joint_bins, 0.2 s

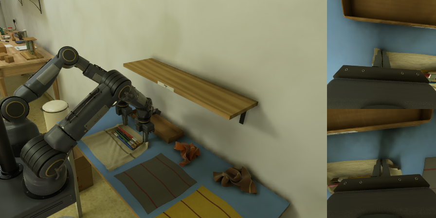R joints -14 60 -2 75 -25 48 29, 581 -76 14, 8 1 -100, 0 -100 -1, 5. L joints 0 58 13 76 -40 52 34, 586 125 14, 8 -1 -100, 1 -100 1, 3. Torso joints 523. Base. Camera -74 -911 784, 60 64 -48, 75 -66 6

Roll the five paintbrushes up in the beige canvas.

128 128 128 128 128 128 128 15 128 128 128 129 128 128 128 13 128 128 128 128
